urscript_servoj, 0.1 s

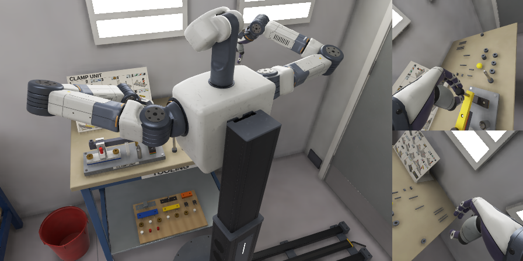R joints 74 93 -56 121 88 -70 20, 450 -401 386, 0 -1 -100, 99 17 0, 36, tips 15 21 124, 24 72 125, 6 72 125, -10 40 66, -22 39 59. L joints 105 48 -124 124 67 -29 27, 445 89 207, 1 -2 -100, -50 87 -3, 13, tips 15 -33 124, 23 -62 125, 6 -60 125, -10 -43 56, -22 -42 51. Torso joints 832. Base. Camera -554 495 1015, 64 -43 -63, -55 -84 2
servoj([1.2961, 1.6288, -0.9807, 2.1103, 1.5304, -1.2222, 0.3455]) # right
rq_move(160) # right
set_thumb([0.015, 0.021, 0.124]) # right
set_index([0.024, 0.072, 0.125]) # right
set_middle([0.006, 0.072, 0.125]) # right
set_ring([-0.010, 0.040, 0.066]) # right
set_little([-0.022, 0.039, 0.059]) # right
servoj([1.8301, 0.8338, -2.1664, 2.1639, 1.1776, -0.5049, 0.4717]) # left
rq_move(221) # left
set_thumb([0.015, -0.033, 0.124]) # left
set_index([0.023, -0.062, 0.125]) # left
set_middle([0.006, -0.060, 0.125]) # left
set_ring([-0.010, -0.043, 0.056]) # left
set_little([-0.022, -0.042, 0.051]) # left
set_torso([0.832])
set_base([0.000, 0.000, 0.0000])

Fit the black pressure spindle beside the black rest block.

set_middle([0.007, 0.072, 0.125]) # right
set_little([-0.021, 0.039, 0.059]) # right
servoj([1.8104, 0.8325, -2.1646, 2.1587, 1.1520, -0.5016, 0.4827]) # left
rq_move(255) # left
set_thumb([0.018, -0.052, 0.117]) # left
set_index([0.021, -0.047, 0.119]) # left
set_middle([0.006, -0.054, 0.122]) # left
set_little([-0.021, -0.042, 0.051]) # left
set_base([0.000, 0.000, 0.0005])
